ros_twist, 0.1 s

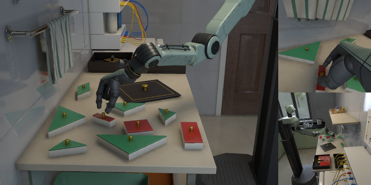R 670 518 868, 29 29 -91, 71 -70 0, 19, tips 19 29 149, 20 83 150, 8 53 89, -13 48 80. Base. Camera 415 1610 1332, 10 -93 -34, -99 -11 0

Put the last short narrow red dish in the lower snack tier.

twist: {linear: {x: 0.001, y: -0.009, z: -0.060}, angular: {x: 0.00, y: 0.00, z: 0.00}}
gripper: {position: 0.013}
thumb: {thumb_x: 0.000, thumb_y: 0.020, thumb_z: 0.000}
index: {index_x: 0.000, index_y: -0.020, index_z: 0.000}
middle: {middle_x: 0.000, middle_y: 0.000, middle_z: 0.000}
ring: {ring_x: 0.000, ring_y: 0.000, ring_z: 0.000}
cmd_vel: {linear: {x: 0.000, y: 0.000}, angular: {z: 0.00}}
